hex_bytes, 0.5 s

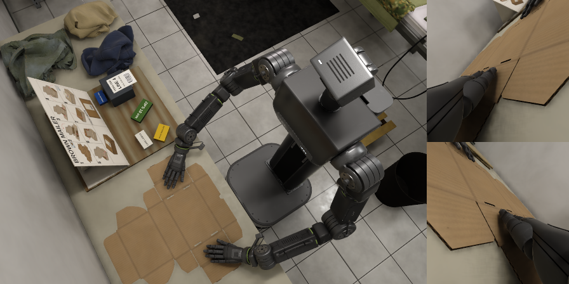R -105 1402 376, -8 97 -22, -34 -24 -91, 28, tips 47 87 63, 21 122 79, 3 133 81, -16 124 79, -33 102 73. L 100 1403 47, -23 97 2, 97 23 -10, 29, tips 46 -87 63, 21 -123 77, 2 -133 80, -16 -125 78, -34 -102 73. Base. Camera 2189, 3 94 35, 100 -3 0

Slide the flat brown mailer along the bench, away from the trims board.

AC1498740800800800D9C8008008008167F87FA8197E08168067F181E800800800AB8B62735800800800D8180080080080980F82081782E82F80581E81E8037F37FA800800800
